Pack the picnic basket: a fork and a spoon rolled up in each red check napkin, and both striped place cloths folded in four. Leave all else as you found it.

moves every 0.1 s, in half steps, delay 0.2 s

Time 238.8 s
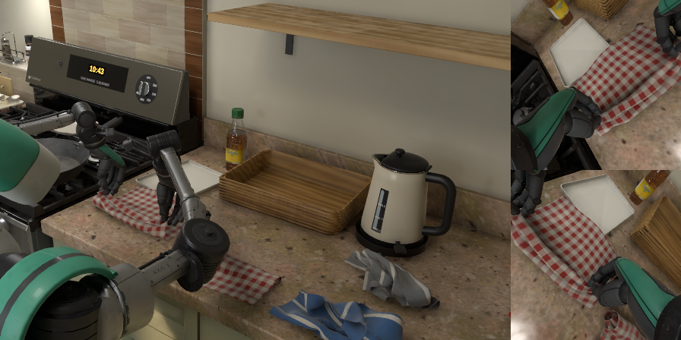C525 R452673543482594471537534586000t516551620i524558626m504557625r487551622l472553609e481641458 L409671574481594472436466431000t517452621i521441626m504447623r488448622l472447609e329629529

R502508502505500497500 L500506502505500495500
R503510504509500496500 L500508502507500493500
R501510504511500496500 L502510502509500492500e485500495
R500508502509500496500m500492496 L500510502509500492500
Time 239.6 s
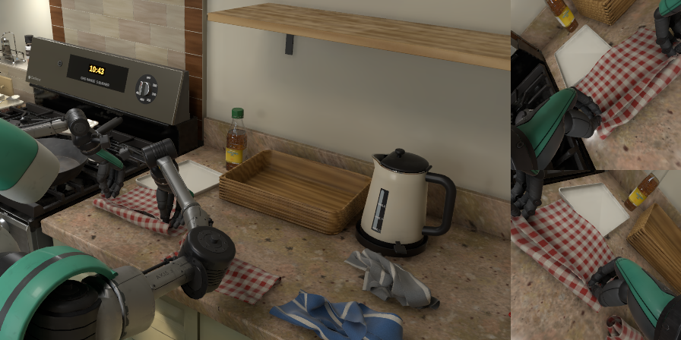C525 R453676544487597481538523589000t515550620i523558626m504557625r487552622l472554609e484643456 L409674575488597480433477429000t517452621i522441626m504447623r488448622l472446609e324630527

R499498496507500496500t501480503i498507500m500507500r500508500l500507500 L497496496507500494500t498520503i499493500m500490501r500492500l500493500
R497496496507500496500t500493501i499503500m500503500r500503500l501504500 L497496496505500495500t500506501i500499500m500498500r500499500l500498500
R497498496507500496500t500493500i500507500m500507500r500508500l501508500 L499498496505500495500t500506500i500495500m500495500r500494500l500493500
R499498496506500499500t500499500i500503500m500503500r500503500l500504500 L497498496505500495500t500500499i500499500m500499500r500498500l500497500
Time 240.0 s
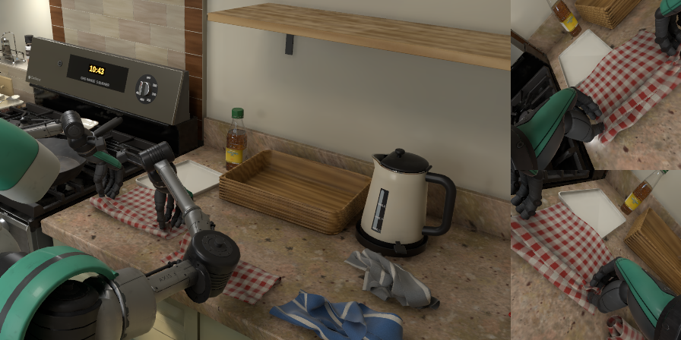C525 R453676544489598486539517591016t515531624i521561625m504561625r487561622l472563609e486644454 L409674575492598484432483428017t515470625i521438626m504437625r488438622l472437609e321631526

R497498496506500499500t500494500i500508500m500507500r500508500l500508500 L497498496505500495500t500506500i500493500m500493500r500493500l500492500
R497498496507500496500t500498500i500503500m500502500r500502500l500503500 L497498496505500493500t500501500i500498500m500499500r500499500l500499500
R499498494507500496500t500493500i500507500m500507500r500507500l500507500 L497498496507500494500t500506500i500494500m500494500r500494500l500494500
R499496494507500496500t500497500i500502500m500502500r500502500l500502500 L497496496507500494500t500501500i500498500m500499500r500498500l500499500
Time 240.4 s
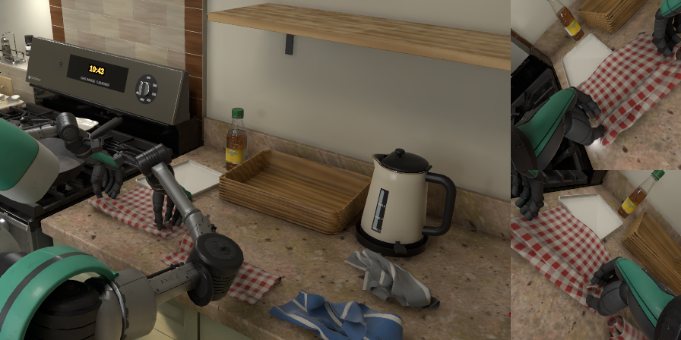C525 R452675544490599492539512591027t515526624i521568625m504568625r487568622l472571609e488645452 L409673574496599488432488428025t515473624i521434626m504433625r488433622l472430609e318631525

R497494495511500496500t500492500i500507500m500507500r500507500l500507500 L497492495509500492500t500507500i500493500m500493500r500493500l500493500
R497490495515500495500t500497500i500502500m500502500r500502500l500502500 L496490493512500487500t500501500i500499500m500499500r500499500l500499500
R496486491517500492500t500493500i500507500m500507500r500507500l500507500e514510487 L494488491514500487500t500506500i500494500m500494500r500494500l500494500
R494484491517500492500t500498500i500502500m500502500r500502500l500502500 L494486491514500487500t500501500i500499500m500499500r500499500l500499500
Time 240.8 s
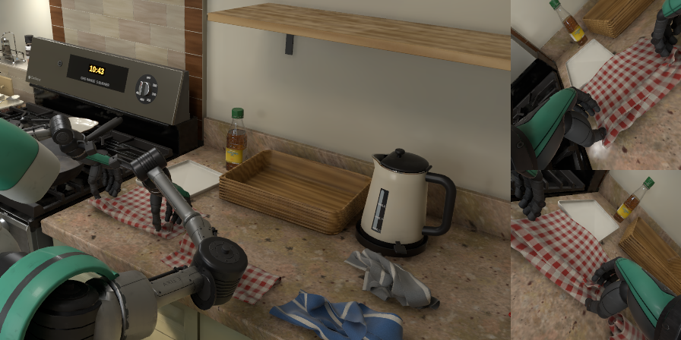C525 R452675543494600499539503592038t515520624i521574625m504573625r487574622l472576610e490646450 L408672574501600494431496427035t515478625i521428626m504428625r488428622l472426609e314632523

R494490493515500495500t500493500i500507500m500507500r500507500l500506500 L496488493512500489500t500507500i500494500m500493500r500494500l500494500
R497492496509500496500t500493500i500507500m500507500r500507500l500507500 L497492496509500492500t500511500i500490500m500490500r500490500l501493500
R500496498504500497500
L500498500l501495500
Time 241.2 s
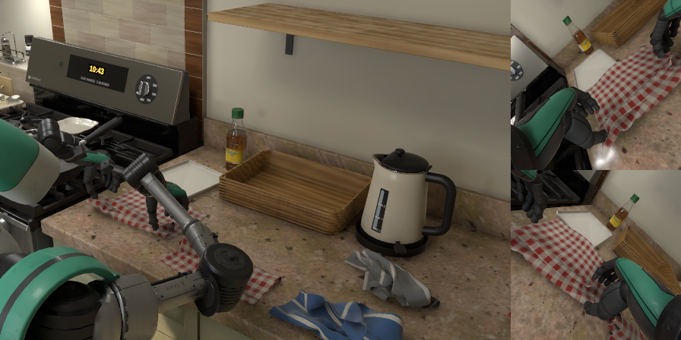C525 R451672542499599511539491591050t515514624i521580625m504579625r487580622l472582610e493647448 L408670573510599504432510428044t515483625i521424626m504423626r487423622l472421610e308633519

Ll500496500
Rt500499500
R500500498
hold
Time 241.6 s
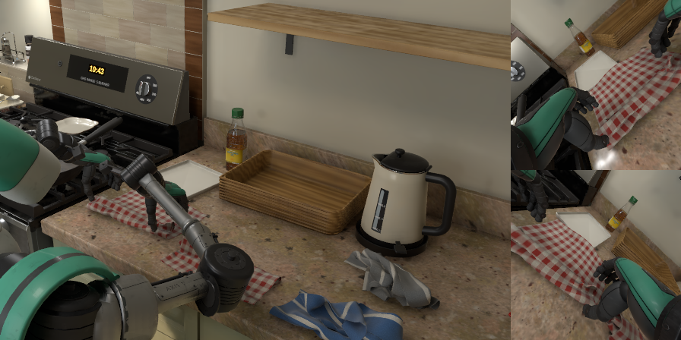C525 R451671542500599511539490591059t515510624i521584625m504584625r487584622l472587610e493647447 L408670573511599504432511428060t515491624i521416626m504416625r487415622l473413610e307633519

hold
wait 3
R502498502503500504500 L501500496499498496500
R503498504507502505500 L505498493498496492500
R503498505511506506500 L509496486500494488500
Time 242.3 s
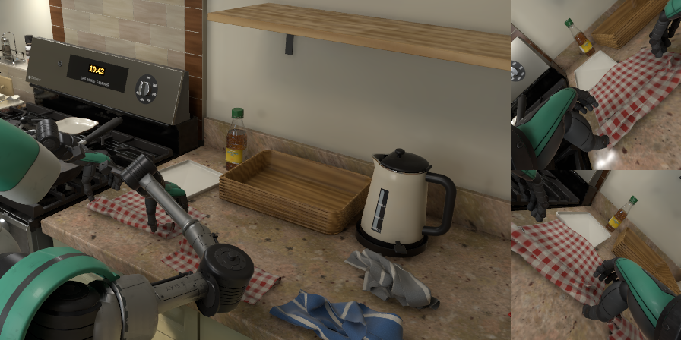C525 R451672542499599512539490591059t515509624i521584625m504584625r487584622l472587610e493647447 L408670573511599504432511428060t515491624i521416626m504416625r487415622l473413610e307633519

R506496507516508509500 L512494481498494482500
R506496507518508510500 L512494479498492480500
R506496507518508510500 L514496479498492480500
R506498509517506511500 L514496481498492480500
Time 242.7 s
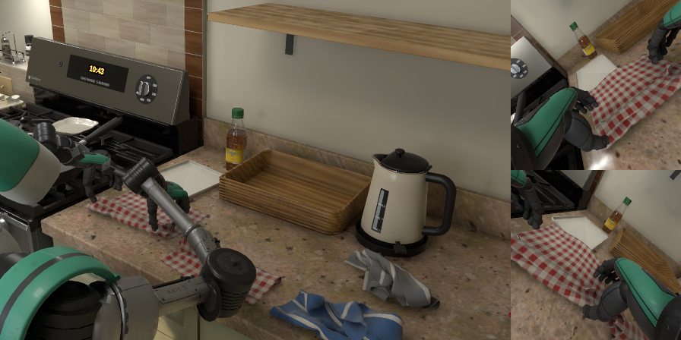C525 R452671543495598519543484589059t515509624i521584625m504584625r487584622l472587610e494649445 L410669570520598504436516425060t515491624i521416626m504416625r487415622l473413610e305633517

R506500509514506509500 L513498483496494482500
R506508507509504506500 L510504488498496488500
R503512505507502505500 L505510495499498494500
R503514504 L504512499
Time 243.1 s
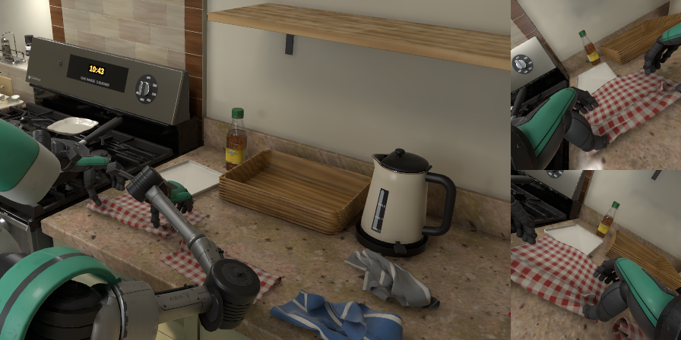C525 R453671545490594532549477584059t515509624i521584625m504584625r487584622l472587610e496652442 L413668566533594503443523421060t515491624i521416626m504416625r487415622l473413610e302634515

R503516504 L502512502
R503512505 L503510504
R500508508 L505508505
R498504511 L507502507
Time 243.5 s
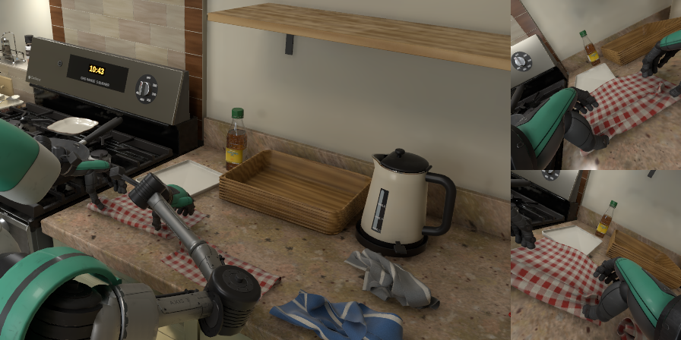C525 R454673547488593535550476583059t515509624i521584625m504584625r487584622l472587610e496654441 L414671565536593503444524421060t515491624i521416626m504416625r487415622l473413610e302635515

R498500511 L508500509
R498498511 L508496511
R498500511 L508496511e507494507
R498500511 L510496510e507492507
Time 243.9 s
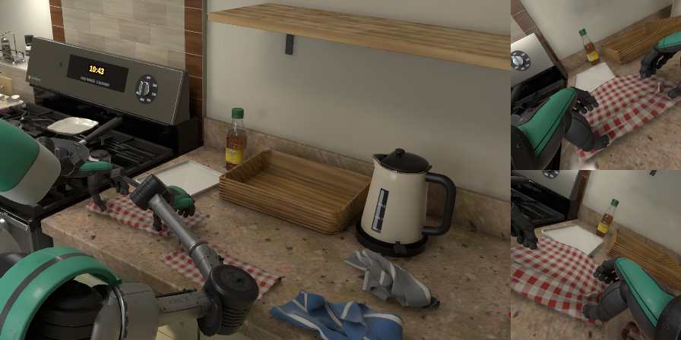C525 R454675549488593534550476583059t515509624i521584625m504584625r487584622l472587610e495655442 L416672567535593503444524421060t515491624i521416626m504416625r487415622l473413610e304635516

R498498511 L510494508
R498498511 L510494508
R498500511 L508494509
R498500511 L508496511
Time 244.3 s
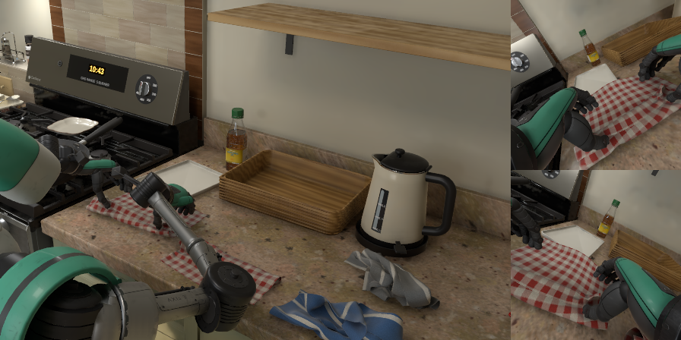C525 R454675551488593534550476583059t515509624i521584625m504584625r487584622l472587610e494654444 L418671569535593503444524421060t515491624i521416626m504416625r487415622l473413610e306634518

R499500513 L510496510
R497500513 L510496508
R497500513 L510496508
R498500511 L510498508
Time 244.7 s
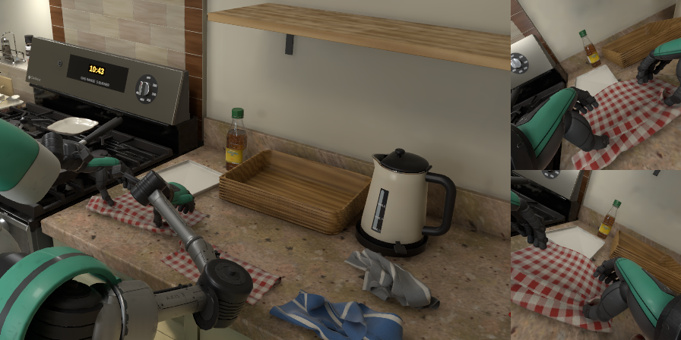C525 R453675554488593534550476583059t515509624i521584625m504584625r487584622l472587610e492654445 L420670571535593503444524421060t515491624i521416626m504416625r487415622l473413610e308634520

R500500510 L508500511
R500500510 L508502511
R500500510 L508504509
R500500510 L508504509
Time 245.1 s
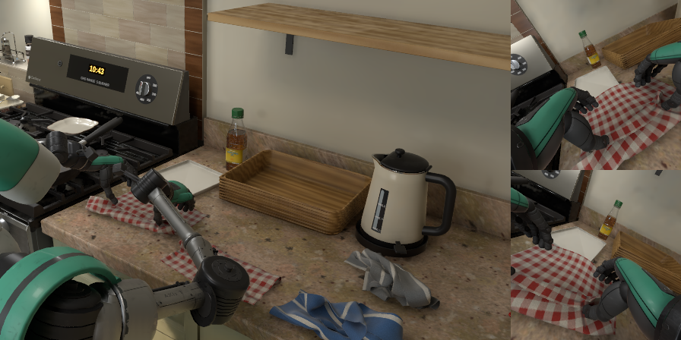C525 R453675556488593534550476583059t515509624i521584625m504584625r487584622l472587610e491653447 L422670573535593503444524421060t515491624i521416626m504416625r487415622l473413610e311634521

R500498510 L508504511
R500498510 L510504510
R502500512 L508504509
R504500511 L508504509
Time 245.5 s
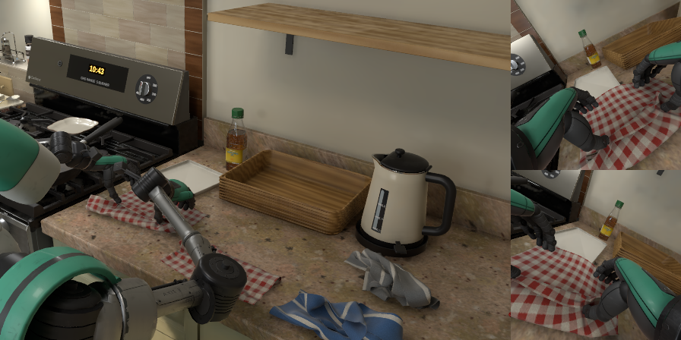C525 R453675559488593534550476583060t515509624i521584625m504584625r487584622l472587610e490653449 L424671575535593503444524421060t515491624i521416626m504416625r487415622l473413610e313635522

R504500511 L506506509
R504500511 L506506509
R506500511 L508506509
R506498509 L506500509
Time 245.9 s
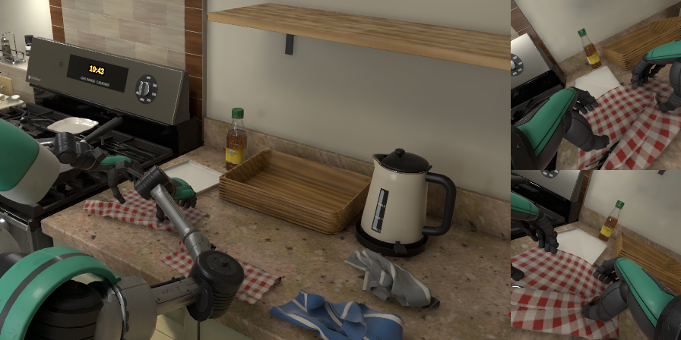C525 R454675561488593534550476583060t515509624i521584625m504584625r487584622l472587610e489653450 L425672577535593503444524421060t515491624i521416626m504416625r487415622l473413610e315635523

R506492507 L504494507
R505482503 L501486504
R504476499 L500480502
R504472497 L498476502
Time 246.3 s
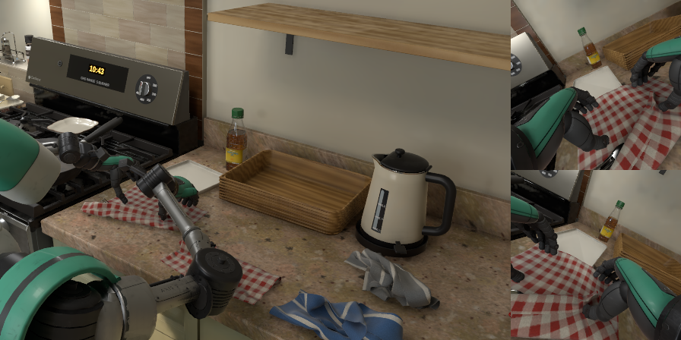C525 R455675563488593534550476583060t515509624i521584625m504584625r487584622l472587610e488652451 L427672579535593503444524421060t515491624i521416626m504416625r487415622l473413610e317636524

R505472497 L498476502
R504480497 L498482502
R502488498e498500500 L500488502
R500492498e496504501
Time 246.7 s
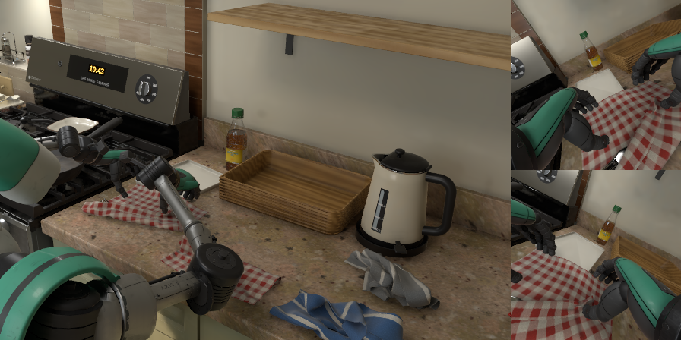C525 R456669563488593534550476583060t515509624i521584625m504584625r487584622l472587610e488649451 L426668580535593503444524421060t515491624i521416626m504416625r487415622l473413610e317635524

L500496500
hold
hold
hold
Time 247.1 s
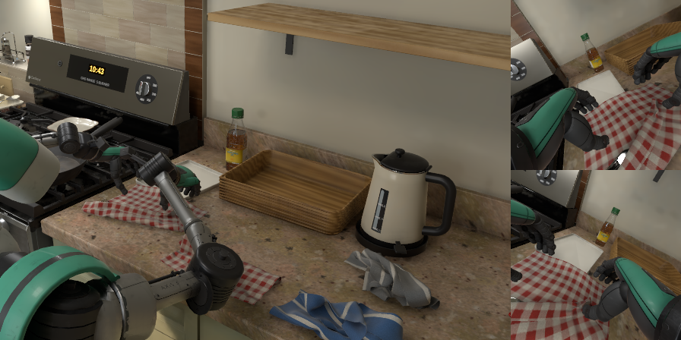C525 R456668563488593534550476583060t515509624i521584625m504584625r487584622l472587610e488649451 L426666580535593503444524421060t515491624i521416626m504416625r487415622l473413610e317634524

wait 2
L493498497t500499500i500499500l500501500
L486496493t500497500i500502500m500502500r500502500
L473494487i500501500m500501500l500502500
L462490483t501490499i500504499m500503499r500504500l500504500
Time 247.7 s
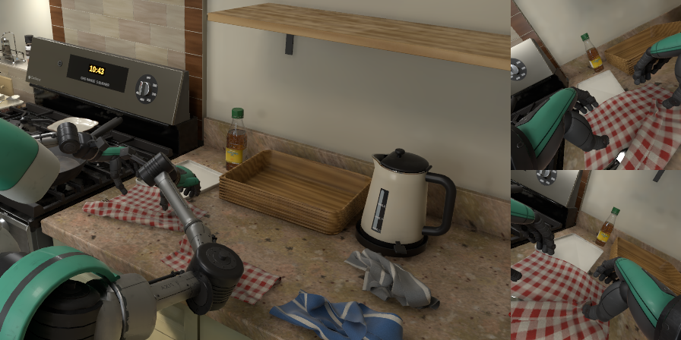C525 R456668563488593534550476583060t515509624i521584625m504584625r487584622l472587610e488649451 L426666580535593503444524421060t515491624i521416626m504416625r487415622l473413610e317634524

L456490483t500497500m500503500
L453490481500498502500t500495500m500503500r500503500l500503500
L457494480498496509500t501489499i500506500m500505500
L463496481495492517500t500499500i500501500m500501500
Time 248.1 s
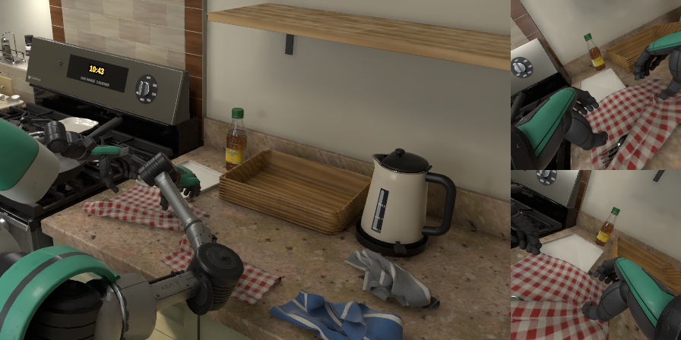C525 R456668563488593534550476583060t515509624i521584625m504584625r487584622l472587610e488649451 L419665577536593503444524421050t515484624i521419625m504419625r488419622l473417610e310634521

L470500482493490524500t500504500i500501500m500501500r500501500
L474502481492488528500t499506500r500501500l500501500
L476504481492488528500t500503500
L474504481492488530500t500499500r500501500
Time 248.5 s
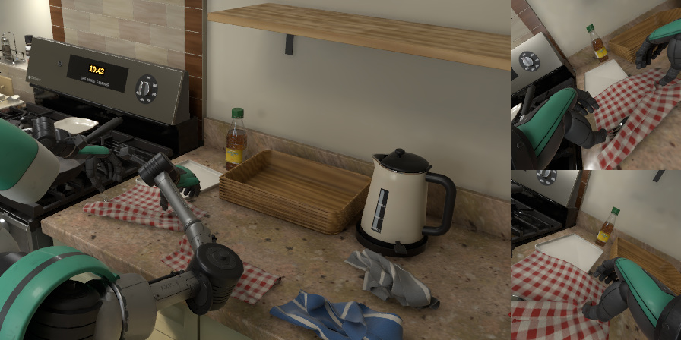C525 R456668563488593534550476583060t515509624i521584625m504584625r487584622l472587610e488649451 L410664573525597502447516417045t515481624i521422625m504422625r488420622l473419610e306632518

L474504481492488528500t500500501i500501500m500501500
L478502484493488526500e517486511
L483502487494490522500
L490500492497494515500
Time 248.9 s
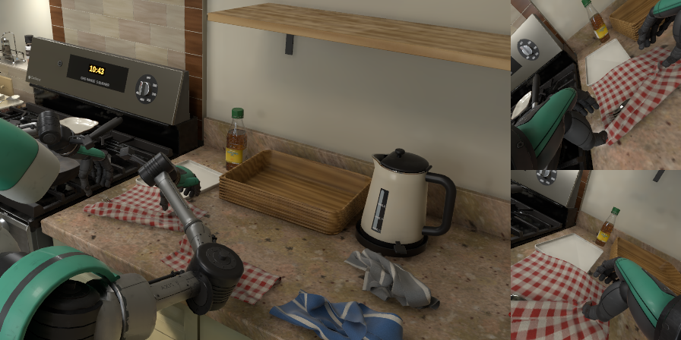C525 R456668563488593534550476583060t515509624i521584625m504584625r487584622l472587610e488649451 L403665569505600498453501412046t515483624i521422625m504422625r488421622l473419610e309631520

L495500497t500500499
hold
R500500500
hold
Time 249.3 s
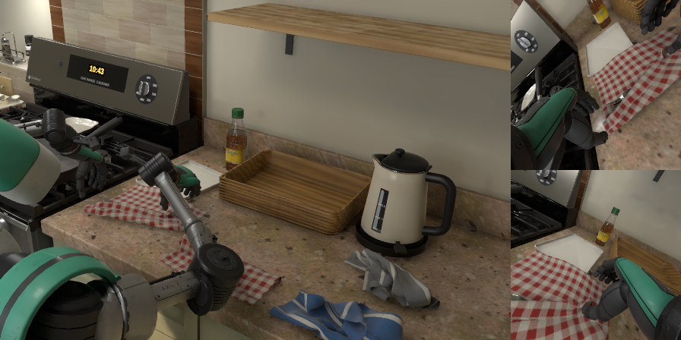C525 R456668563488593534550476583060t515509624i521584625m504584625r487584622l472587610e488650451 L401666567494600496458494410046t515484625i521423625m504423625r488422622l473419610e311629521

hold
hold
hold
L502500498
hold
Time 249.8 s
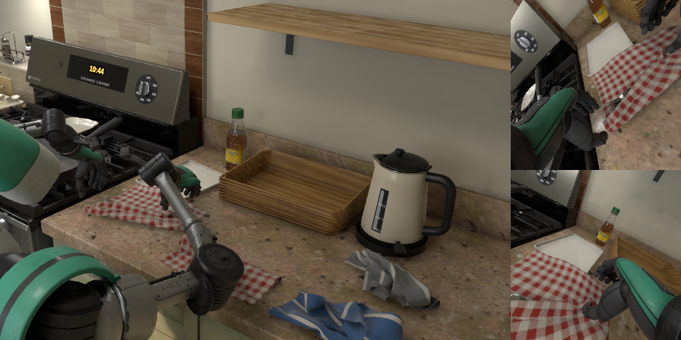C525 R456668563488593534550476583060t515509624i521584625m504584625r487584622l472587610e488650451 L400666567494600496458494410046t515484624i521423625m504423625r488422622l473419610e311629521

hold
hold
L500502498500496500500t500498500r500502500l500502500
L499506496500490500500t500493500i500503500m500502500r500504500l500504500
L498514492500482500500t500497500m500503500l500503500
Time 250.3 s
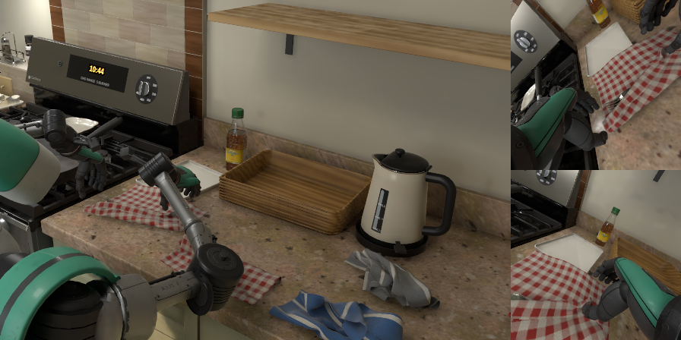C525 R456668563488593534550476583060t515509624i521584625m504584625r487584622l472587610e488650451 L401666567494600496458494410046t515484624i521423625m504423625r488422622l473420610e312629521

L498520490500476500500t500493499i500504500r500503500l500503500
L498520492500480500500t500500501i500501500l500500499
L499520494500488500500t500496500i500501500m500501500l500501500
L499518496t501490498i500505499m500504499
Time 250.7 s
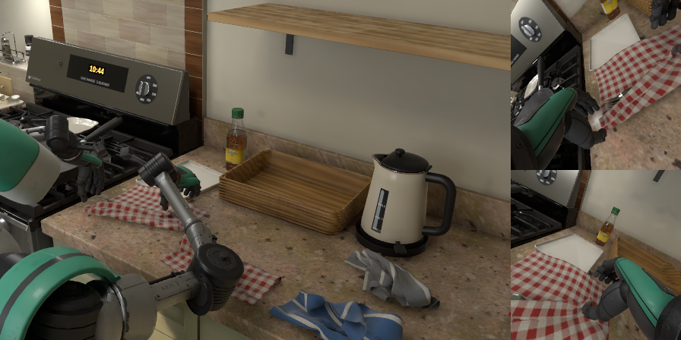C525 R456668563488593534550476583060t515509624i521584625m504584625r487584622l472587610e488650451 L400669565495600495471494405037t515478624i521426625m504425625r488426622l472424610e312630522

L499516496t500501500i500501500m500502500l500501500
L500514498
L500514498i500498501
hold
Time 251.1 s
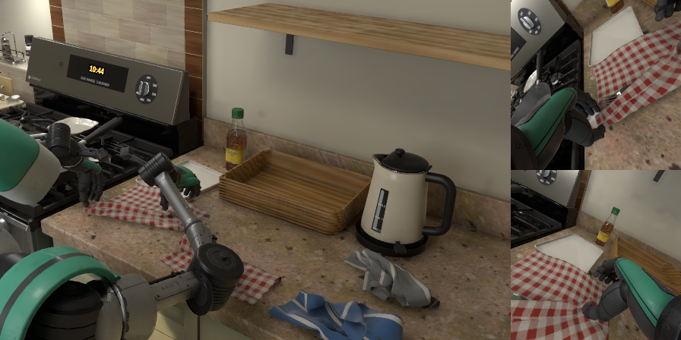C525 R456668563488593534550476583060t515509624i521584625m504584625r487584622l472587610e488650451 L400673565495600495474494404031t515474624i521429625m504428625r488426622l472424609e313631522

hold
hold
Lt500498500i500501500r500505500l500505500
L500500500t501492499i500504500m500502500r500506500l500506500
Lt500498500i500501500m500501500r500504500l500503500
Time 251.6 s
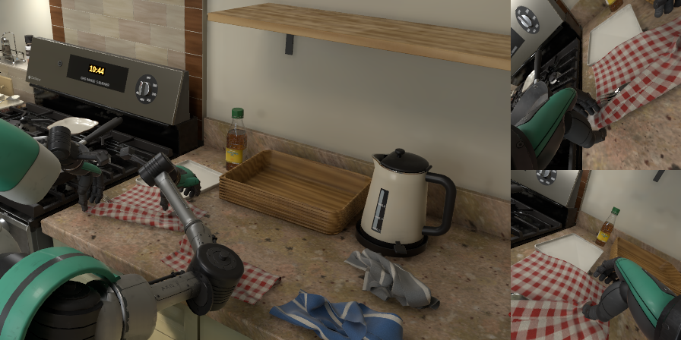C525 R456668563488593534550476583060t515509624i521584625m504584625r487584622l472587610e488650451 L400675565495600495474493404036t515479624i521427625m504428625r488426622l472425609e312631522

Lt500493498i500504499m500503499r500504500l500503500
Lt499500500i500503500m500502500r500501500l500501500
Li500501500m500500501r500502500l500503500
Lt501493499i500504499m500501500r500502500
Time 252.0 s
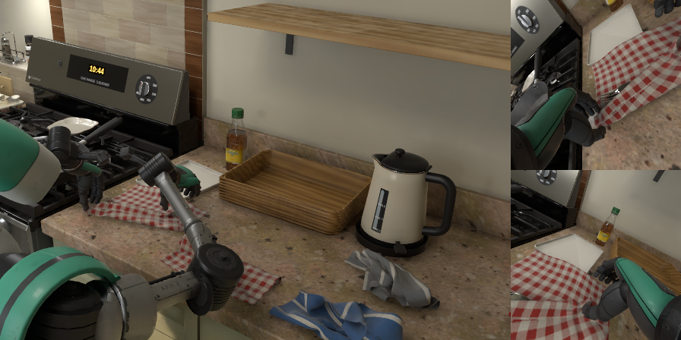C525 R456668563488593534550476583060t515509624i521584625m504584625r487584622l472587610e488650451 L400675565495600495474494404029t515474624i521430625m504429625r488432622l472430609e312631522

Lt500502501i501500500m499500500r500500499l501500500
Lt501494499i500504499m500503499r500503500l500502500
Lt500504501i500499501m500502500r500498500l500498500
Lt500497499i499501500m500501500r500502500l500502500
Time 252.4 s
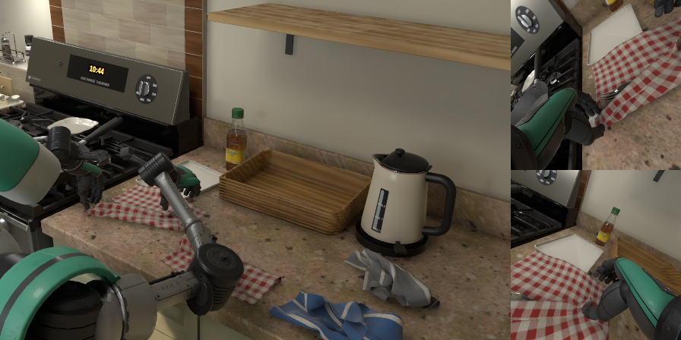C525 R456668563488593534550476583060t515509624i521584625m504584625r487584622l472587610e488650451 L400675565495600495474493404022t515470623i521434625m504431625r488434622l472432609e312631522

Lt501489497i500505499m500503499l500502500
Lt500500501i500502500m500503500r500501500l500501500
Lt500496500i500503500m500502500r500502500l500503500
Lt499506502i500499501m500500501r500499500l500499500
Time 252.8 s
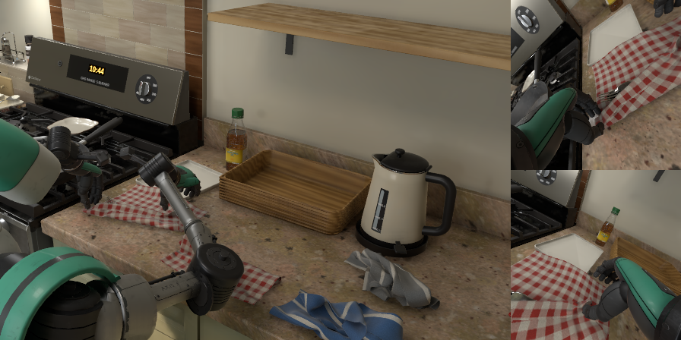C525 R456668563488593534550476583060t515509624i521584625m504584625r487584622l472587610e488650451 L400675565495600495474494404014t516464622i521437624m504434624r488436621l472434609e312631522

Lm500501501l500499500
Lt499502501i500501501r500502500l500501500
Lt500499500i500501500m500501500r500505500l500505500
Lt501491498i500505499m500502499r500505500l500506500
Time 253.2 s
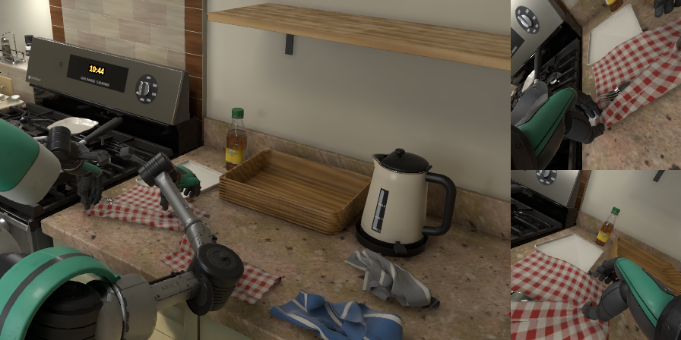C525 R456668563488593534550476583060t515509624i521584625m504584625r487584622l472587610e488650451 L400675565495600495474494404018t515469624i521436625m504435626r488435621l472433609e312631522

Lt500498500i500502500r500502500l500502500
Lt500494498i500504499m500503499r500503500l500503500
Lt499502501i500501500m500501500r500501500l501500500
Lt500501501i500501500m500504501
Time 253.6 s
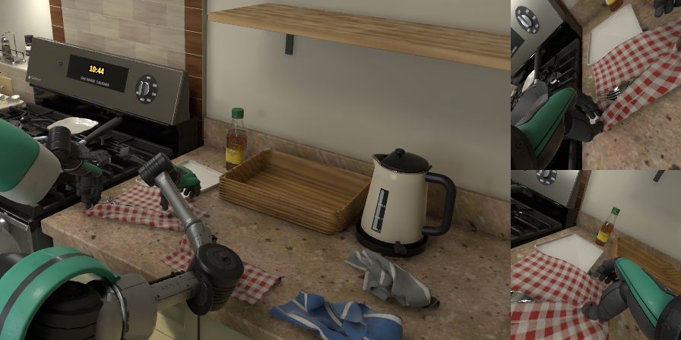C525 R456668563488593534550476583060t515509624i521584625m504584625r487584622l472587610e488650451 L400675565495600495474494404009t515463623i521441625m504438625r488441622l472440609e312631522

Lt500499500i500501500m500500501r500502500l500502500
Lt502487496i500507498m500503499r500503500l500503500
Lt500498500i500501500m500501500r500501500l500501500
Lt500494498i500502499m500503499r500502500l500503500
Lt499505502i500498501m500501500r500501500l500501500
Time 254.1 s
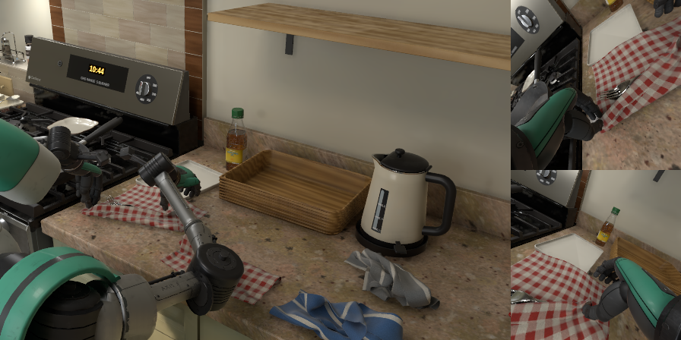C525 R456668563488593534550476583060t515509624i521584625m504584625r487584622l472587610e488650451 L400675565495600495474494404000t516458622i521445624m504440625r488444622l472442609e312631522

Lt500502501r500503500l500503500
Lt501493497i500504499m500502499r500502500
Lt500502501i500500501m500500501r500499500l500499500
Lt500494498i500503499m500501500r500501500l500501500
Lt499505502i500500501m500500501r500498500l500498500
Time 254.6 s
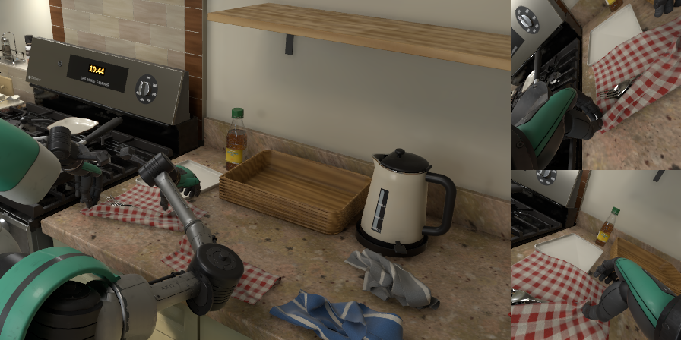C525 R456668563488593534550476583060t515509624i521584625m504584625r487584622l472587610e488650451 L400675565495600495474494404000t516457622i521445624m504443624r488446622l472444609e312631522

Lt500499500i500502500m500501500r500502500l500502500
Lt501494498i500505498m500503499r500503500l500503500
Lt500499501i500504500m500504500r500505500l500505500
Lt500500501i500504500m500504500r500505500l500506500
Lt500500501m500504500r500505500
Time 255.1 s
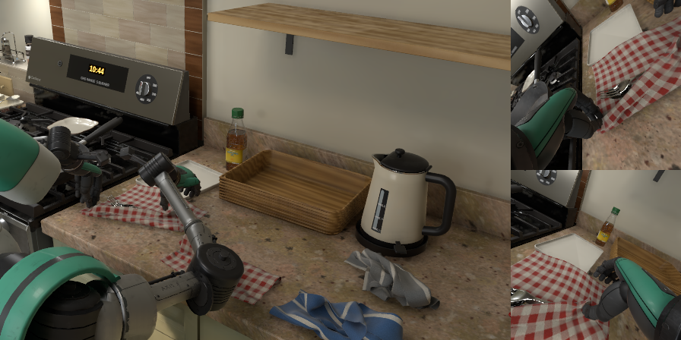C525 R456668563488593534550476583060t515509624i521584625m504584625r487584622l472587610e488650451 L400675565495600495474494404000t515457623i521447625m504444625r488448622l472446609e312631522

Lt500496500i500506499m500505500
Lm500504500
Lt500495500m500504501
Lt501493498m500501499
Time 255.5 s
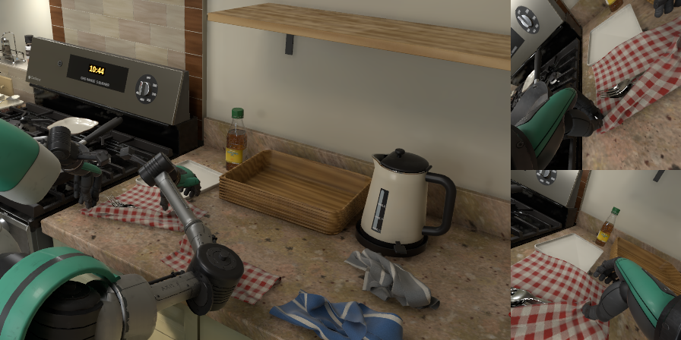C525 R456668563488593534550476583060t515509624i521584625m504584625r487584622l472587610e488650451 L400675565495600495474494404000t515459625i522449626m504450625r488453622l472451609e312631522

Lt502482493i498511496m501504497
Lt504471487i497517493m501507496
Lt504468484i497520491m501509496
hold
Lm501509495
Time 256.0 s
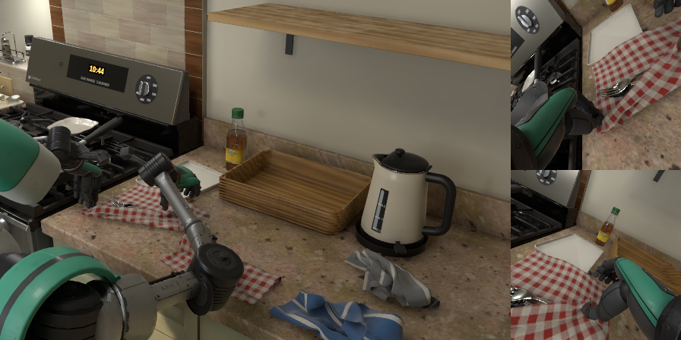C525 R456668563488593534550476583060t515509624i521584625m504584625r487584622l472587610e488650451 L400675565495600495474494404000t514455624i522450626m504451625r488453622l472451609e312631522

hold
hold
hold
hold
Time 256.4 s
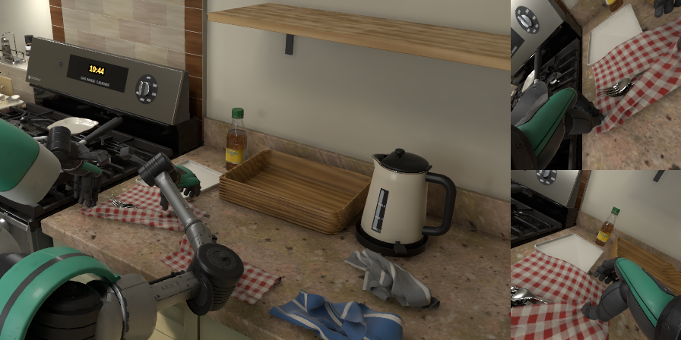C525 R456668563488593534550476583060t515509624i521584625m504584625r487584622l472587610e488650451 L400675565495600495474494404000t514454624i522450625m505450626r488453622l472451609e312631522

hold
hold
hold
hold
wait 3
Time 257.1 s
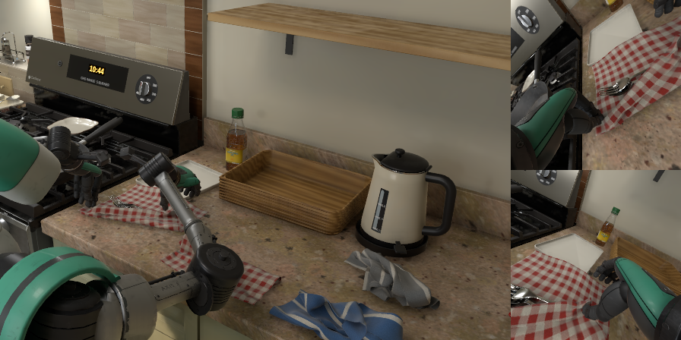C525 R456668563488593534550476583060t515509624i521584625m504584625r487584622l472587610e488650451 L400675565495600495474494404000t514454624i522450625m505450626r488453622l472451609e312631522

hold
hold
hold
hold
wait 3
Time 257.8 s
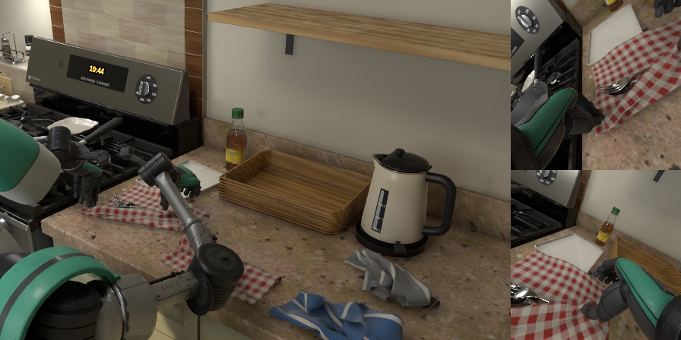C525 R456668563488593534550476583060t515509624i521584625m504584625r487584622l472587610e488650451 L400675565495600495474494404000t514454624i522450625m505450626r488453622l472451609e312631522

hold
hold
hold
hold
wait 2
